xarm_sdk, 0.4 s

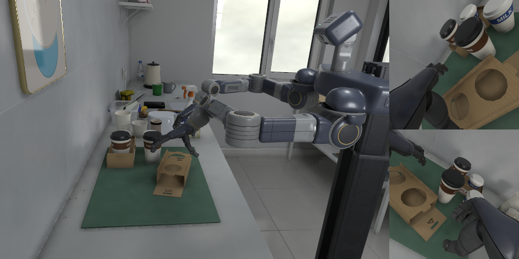R 574 -173 116, -7 20 -98, 96 28 -1, 47, tips 15 16 125, 21 78 126, 4 78 125, -12 78 122, -27 80 109. L 590 43 102, 4 17 -98, -100 1 -4, 96, tips 15 36 106, 21 -130 107, 4 -130 108, -12 -131 105, -31 -125 83. Base. Camera 437 1084 584, 8 -94 -33, -99 -10 6
right.set_servo_cartesian([574.3, -173.3, 115.7, -179.5, -12.2, 106.3])
right.set_gripper_position(413)
right.move_thumb(14.7, 16.1, 124.6)
right.move_index(20.9, 77.6, 125.6)
right.move_middle(4.0, 77.8, 125.2)
right.move_ring(-12.4, 78.3, 121.9)
right.move_little(-27.3, 80.1, 109.3)
left.set_servo_cartesian([590.4, 43.2, 102.1, -177.7, 10.0, -89.9])
left.set_gripper_position(850)
left.move_thumb(14.9, 36.2, 106.1)
left.move_index(21.1, -129.6, 106.9)
left.move_middle(4.1, -130.4, 108.5)
left.move_ring(-12.2, -130.9, 104.7)
left.move_little(-30.7, -124.9, 83.4)
base.move(0.0, 0.0, 0.0)

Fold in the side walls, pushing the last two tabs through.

right.set_servo_cartesian([574.4, -179.0, 115.3, -179.8, -12.1, 106.4])
right.set_gripper_position(411)
right.move_thumb(14.8, 16.0, 124.7)
right.move_index(20.8, 78.3, 125.3)
right.move_middle(4.1, 77.4, 125.6)
right.move_ring(-12.4, 78.1, 121.8)
right.move_little(-27.1, 79.9, 109.0)
left.set_servo_cartesian([590.5, 46.3, 76.5, -178.3, 10.1, -90.0])
left.move_thumb(14.8, 30.4, 112.5)
left.move_index(21.1, -121.6, 114.3)
left.move_middle(4.2, -121.6, 115.8)
left.move_ring(-12.1, -120.9, 112.9)
left.move_little(-28.8, -118.7, 91.0)
base.move(0.0, 0.1, 0.0)
